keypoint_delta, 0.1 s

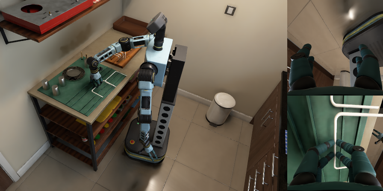R -260 1229 1276, 12 99 -7, 87 -14 -46, 0, tips 19 -8 131, 19 9 131, -19 8 131, -19 -9 131. L 215 1648 913, 32 95 -2, -53 19 82, 112, tips 19 66 131, 19 -66 131, -19 -66 131, -19 66 131. Base. Camera 2128, 7 72 69, 100 -10 0

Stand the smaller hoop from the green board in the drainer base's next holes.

R500487500504499498496500502t500512494i500482490m500483492r500517492 L500500500500500500500500500 B500500500
